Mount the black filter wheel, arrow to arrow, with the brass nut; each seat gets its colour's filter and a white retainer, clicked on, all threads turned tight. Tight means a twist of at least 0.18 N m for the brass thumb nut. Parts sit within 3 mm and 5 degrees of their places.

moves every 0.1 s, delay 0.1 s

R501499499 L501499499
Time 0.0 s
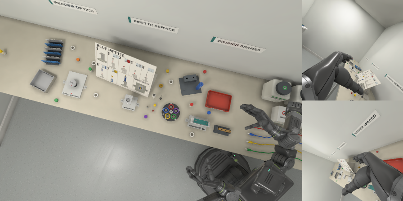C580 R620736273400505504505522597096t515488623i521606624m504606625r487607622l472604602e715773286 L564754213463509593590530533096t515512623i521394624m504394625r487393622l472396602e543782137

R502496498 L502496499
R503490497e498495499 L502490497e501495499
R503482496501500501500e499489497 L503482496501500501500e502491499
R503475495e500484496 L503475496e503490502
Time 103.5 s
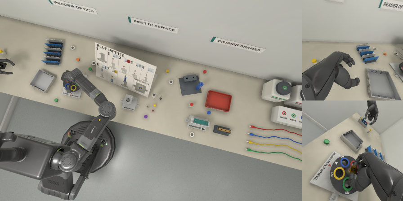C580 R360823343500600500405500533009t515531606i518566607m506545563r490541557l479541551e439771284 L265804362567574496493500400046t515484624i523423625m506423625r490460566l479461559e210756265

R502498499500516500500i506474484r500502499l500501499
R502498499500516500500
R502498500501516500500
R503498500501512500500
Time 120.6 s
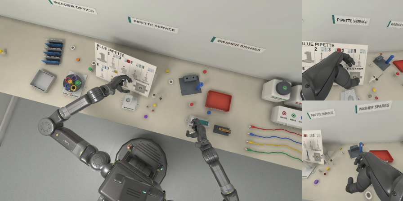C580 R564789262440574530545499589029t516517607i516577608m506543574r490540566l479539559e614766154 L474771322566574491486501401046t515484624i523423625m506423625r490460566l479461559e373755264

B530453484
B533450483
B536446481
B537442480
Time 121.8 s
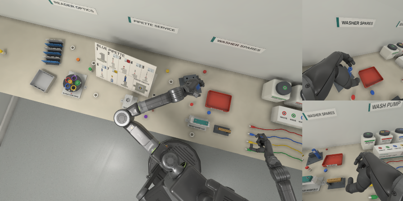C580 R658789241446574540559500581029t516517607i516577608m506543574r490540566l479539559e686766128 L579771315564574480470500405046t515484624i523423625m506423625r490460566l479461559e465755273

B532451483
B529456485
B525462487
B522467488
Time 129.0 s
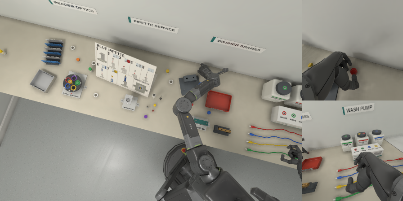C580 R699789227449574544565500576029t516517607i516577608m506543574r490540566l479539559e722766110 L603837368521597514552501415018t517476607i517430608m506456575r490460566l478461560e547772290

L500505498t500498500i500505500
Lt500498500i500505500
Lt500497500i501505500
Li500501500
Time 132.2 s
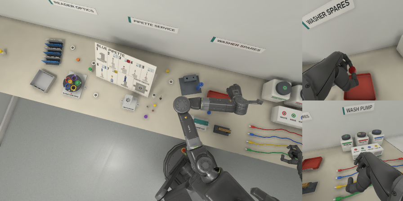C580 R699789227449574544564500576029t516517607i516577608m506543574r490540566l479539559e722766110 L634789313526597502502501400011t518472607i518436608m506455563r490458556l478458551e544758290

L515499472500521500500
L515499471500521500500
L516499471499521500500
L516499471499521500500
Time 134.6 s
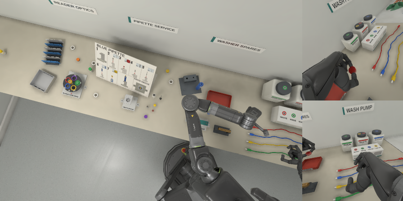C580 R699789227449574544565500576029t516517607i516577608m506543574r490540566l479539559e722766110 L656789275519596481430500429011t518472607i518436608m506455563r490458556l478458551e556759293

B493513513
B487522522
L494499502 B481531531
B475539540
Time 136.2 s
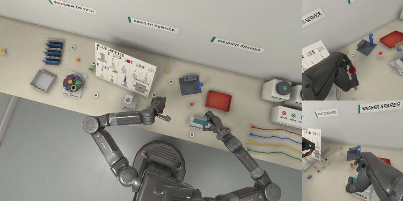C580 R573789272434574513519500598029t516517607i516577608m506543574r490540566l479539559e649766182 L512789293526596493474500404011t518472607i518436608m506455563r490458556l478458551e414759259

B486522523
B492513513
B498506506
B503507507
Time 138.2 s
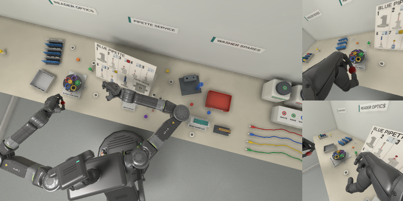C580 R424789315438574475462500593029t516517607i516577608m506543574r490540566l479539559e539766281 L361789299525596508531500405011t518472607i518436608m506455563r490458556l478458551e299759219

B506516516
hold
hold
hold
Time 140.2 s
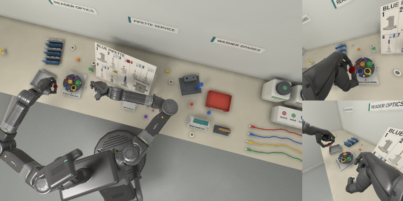C580 R410789316439574472457500590029t516517607i516577608m506543574r490540566l479539559e526766287 L351790328526597502508499400011t518472607i518436608m506455563r490458556l478458551e302761236

L504534542501519500500
L503542532502518500500
L501547519502516500500
L500546509502513500500
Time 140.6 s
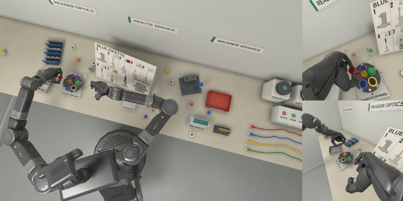C580 R410789316439574472457500590029t516517607i516577608m506543574r490540566l479539559e526766287 L353802345526596495482500402011t518472607i518436608m506455563r490458556l478458551e314767249

L500539502501510500500
L500530500501506500500
L500521499500503501500
L500514498
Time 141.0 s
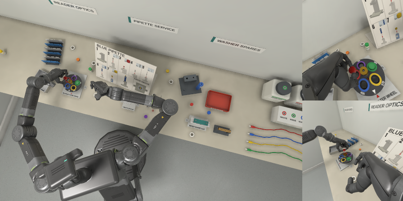C580 R410789315439574472457500590029t516517607i516577608m506543574r490540566l479539559e526766287 L353818348525596493468501405011t518472607i518436608m506455563r490458556l478458551e320775252

L500506499
L499502499501500500500
Le499497500
hold
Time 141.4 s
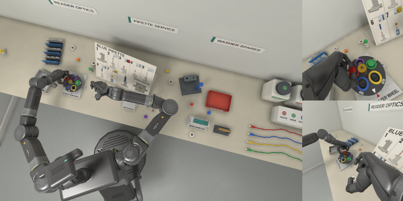C580 R410789316439574472457500590029t516517607i516577608m506543574r490540566l479539559e526766287 L353822348525597493467501406011t518472607i518436608m506455563r490458556l478458551e321777252

hold
hold
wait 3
Lt499495497i501507498r500499500
hold
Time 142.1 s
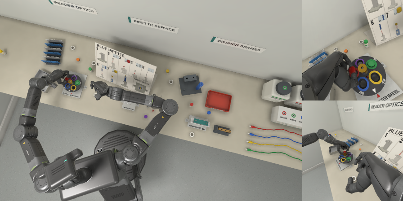C580 R410789316439574472457500590029t516517607i516577608m506543574r490540566l479539559e526766287 L353822348525597493467502406011t518472607i518436608m506455563r490458556l478458551e320777252

L499501499
L498505499
L498509499
L499510499
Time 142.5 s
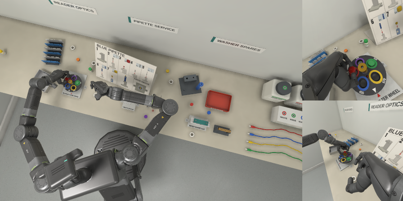C580 R410789315439574472457500590029t516517607i516577608m506543574r490540566l479539559e526766287 L352824348524597493467502406011t517471606i518436609m506455563r490457556l478458551e320777252

L500509499
L500506499500500500500
L500504498
hold
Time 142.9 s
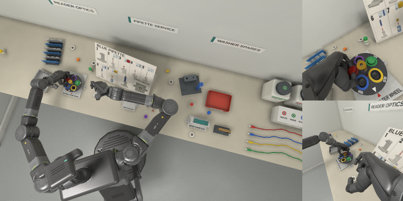C580 R410789316439574472457500590029t516517607i516577608m506543574r490540566l479539559e526766287 L352827348525597493467501406011t517471606i518436609m506455563r490457556l478458551e321779252

hold
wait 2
R503492498t500502500i500498500 L499499499500501500500t500496498i501507497
R510485497 L500499499500502500500t500499499i500503499
R527482493500502500500t500504499i500496499m500500498r500500498l500500499 L500499499500503500500t500501500i500499500
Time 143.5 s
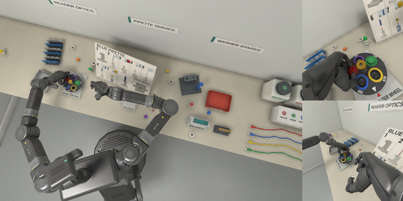C580 R411787315439574472457500590027t516517607i516576608m506543574r490540566l479539559e526766287 L352827348525597492466501406011t517471606i518436609m506455563r490457556l478458551e321779252

R543486489500503499500t500501500i500499500m500501500r500500501l500500501 L500499499500503500500
R554491486501505499500t500503499i500497499m500500499r500500499l500500499 L500498499t499502500i500498500
R557495485501505499500t501499500i500501500m500500501r500500501l500500501 L500495499t499503500i500497500
R558498485500506499500 L500489499t499506500i499494500m500500501r500501501l500500501
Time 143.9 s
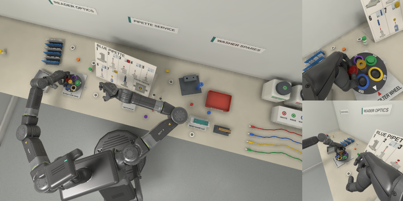C580 R428783312438575475462499593023t516520606i517573607m506544573r490540565l479539559e538762276 L352827348524597492463501407013t517473606i518434609m506455563r490457556l478458551e322779253

R559498485500506499500 L500482499t498511501i499490499m500501505r500502503l501502503
R558498486500506499500 L499475499t499508500i499491499m500502507r500501503l501503504
R558498486500507499500 L498469498500499498500m500502508r500502506l500501504
R558499486500507499500e514484433 L491462490498495495500m500500506r500501505l500500503
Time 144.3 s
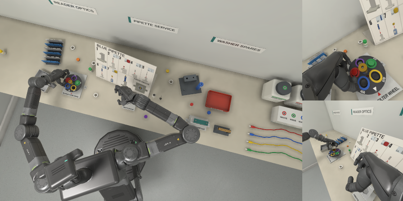C580 R451782307437575481470499595025t517519606i516575607m506544574r490540566l479539560e552755252 L352820348524597492464501407027t516483607i516424608m506457568r490459559l479460554e321777253

R558499488500507499500 L483459481497490491500m500499504r500500504l500500503
R558498493501508499500 L474465471496487488500r500500502
R558499499500508498500 L470477465496486486500r500500502e461499461
R557500508500508498500 L467487462496485486500m500500501l501500502
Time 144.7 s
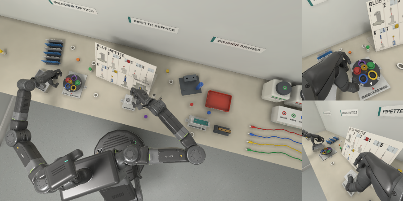C580 R474782304436576488481499598025t517519606i516575607m506544574r490540566l479539560e557750226 L346806340537593492476501403028t516483606i516423608m506456573r490459564l478461558e312773246

R555499517500508498500 L468492463497485486500r500500502
R552499527500508498500 L468497463498486486500
R547499534500508498500 L468500462498486486500
R541500541500509498500 L468501462499487487500
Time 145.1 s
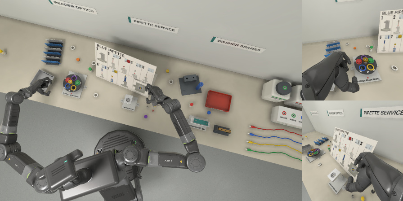C580 R495782312437577495491499600025t517519606i516575607m506544574r490540566l479539560e557749217 L335803326554584499496501400028t516483606i516423608m506456574r490460566l479461559e299775228

R536499545500509498500 L469500463499489488500
R533499549500509498500 L473500468500492491500
R531499550500509498500 L479500474500495494500
R530500551500509498500 L486500482500497497500
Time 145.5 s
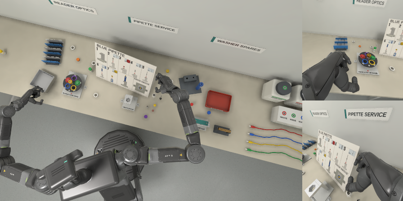C580 R511782333438579503504500600025t517519606i516575607m506544574r490540566l479539560e557751231 L323803311566575508511500401028t516483606i516423608m506456574r490460566l479460559e291776206

R530501551501509498500 L490500488
R530505551501509498500 L495500494
R529510549500509498500
R527519546500508498500
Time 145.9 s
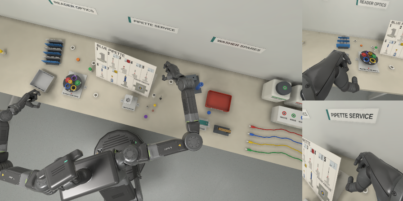C580 R521784350440580509514499599025t517519606i516575607m506544574r490540566l479539560e555753242 L321803308567574508513500401028t516483606i516423608m506456574r490460566l479460559e290775202

R524529542500508498500
R519541533500508498500
R514549525501508499500
R508555515501507499500
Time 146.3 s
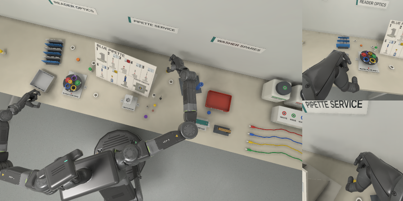C580 R530796366443581514524500597025t517519606i516575607m506544574r490540566l479539560e551757256 L321803308567574508512500401028t516483606i516423608m506456574r490460566l479460559e290775202

R505558508500507498500
R502555502500506498500
R499551499500505499500
R499543498500504499500
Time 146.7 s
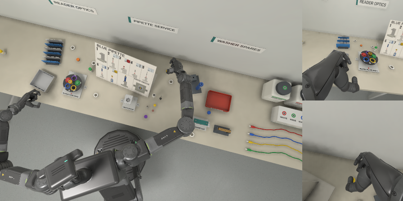C580 R532818370445581519532499595025t517519606i516575607m506544574r490540566l479539560e548762261 L321803308567574508512500401028t516483606i516423608m506456574r490460566l479460559e290775202

R499535499500503499500
R500524499e496504506
R500516499
R500507500501501500500
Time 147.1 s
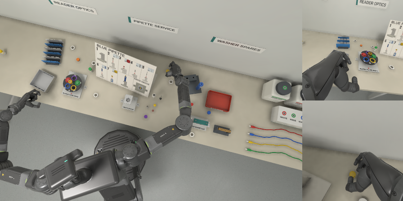C580 R532831369446582521535499594025t517519606i516575607m506544574r490540566l479539560e547765263 L321803308566574508512500401028t516483606i516423608m506456574r490460566l479460559e290775202

L499500499
hold
R499498499
hold
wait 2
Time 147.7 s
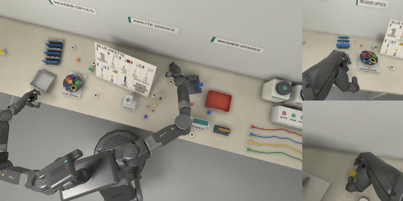C580 R532833369447582522536499593025t517519606i516575607m506544574r490540566l479539560e546766264 L321803308567574508512500401028t516483606i516423608m506456574r490460566l479460559e290775202

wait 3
R499504500t500504500i500495500
R499509500
R499512500
R499511500t500502500i500496500
R499508500i500496500
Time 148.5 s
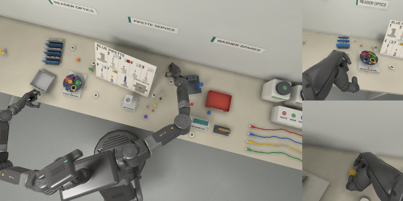C580 R532836370447582522535499593020t517522606i517570607m506544574r490540566l479539560e545767265 L321803308567574508512500401028t516483606i516423608m506456574r490460566l479460559e290775202

R499505499t500502500i500496500
R500501500500500499500t501503500i501496500
Rt501504500i501496500
Rt501504500i501496500
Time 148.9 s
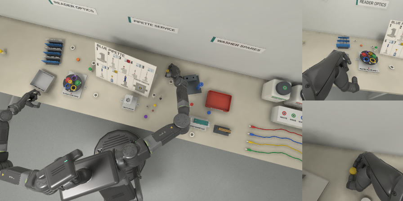C580 R532839370447582521535499593015t517525606i517566607m506544574r490540566l479539560e545769265 L321803308567574508512500401028t516483606i516423608m506456574r490460566l479460559e290775202

Rt500504500i500495500
Rt500500499i500499499
Rt500502498i500497498m500500498r500500498l500500498
Rt500505498i501495497m500500497r500500497l501500497
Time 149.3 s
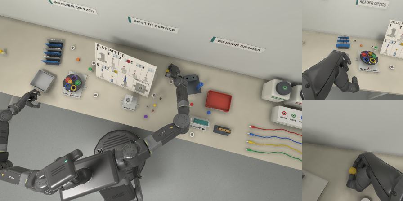C580 R532839370447582521535498593012t517526606i518564608m506544574r490540566l479539560e545769266 L321803308567574508512500401028t516483606i516423608m506456574r490460566l479460559e290775202

Rm500500497
Rt500506499i501493498m500500497r500500497l501501497
R499498498m500500497r500500497
R498498498m500500497l500500498
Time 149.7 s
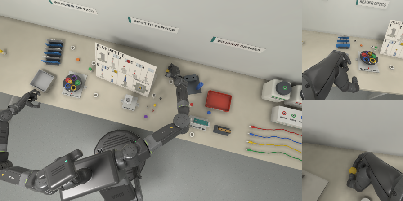C580 R532839370447582521535498594011t517528607i518564608m506544570r490540562l479540556e545769266 L321803308567574508512500401028t516483606i516423608m506456574r490460566l479460559e290775202

Rm500500497r500500497l500500498
hold
Rt500505497m500500497r500501497l500501498
hold
